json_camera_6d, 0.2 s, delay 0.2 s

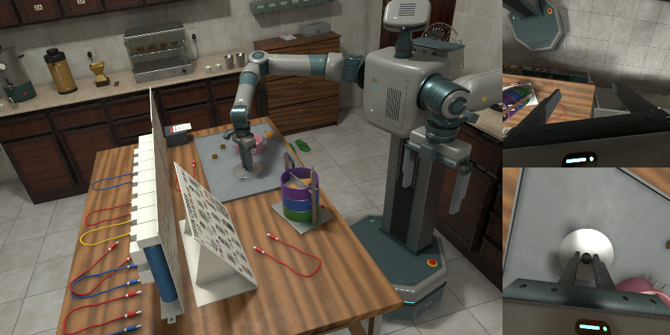R -17 -2 1669, 11 84 54, -54 -41 74, 33. L 454 69 939, 11 84 54, 49 42 -76, 128. Base. Camera 915, -11 -84 -53
{"right": {"position": [-0.017, -0.002, 1.669], "rotation": [-0.837, 0.370, -0.402, -0.535, -0.405, 0.741], "gripper": 0.033}, "left": {"position": [0.454, 0.069, 0.939], "rotation": [0.862, -0.350, 0.368, 0.495, 0.421, -0.760], "gripper": 0.128}, "base": [0.000, 0.000, 0.000]}

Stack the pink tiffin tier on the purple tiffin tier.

{"right": {"position": [-0.018, -0.051, 1.659], "rotation": [-0.855, 0.357, -0.375, -0.506, -0.418, 0.755], "gripper": 0.033}, "left": {"position": [0.454, 0.069, 0.939], "rotation": [0.862, -0.348, 0.368, 0.495, 0.420, -0.760], "gripper": 0.128}, "base": [0.000, 0.000, 0.000]}
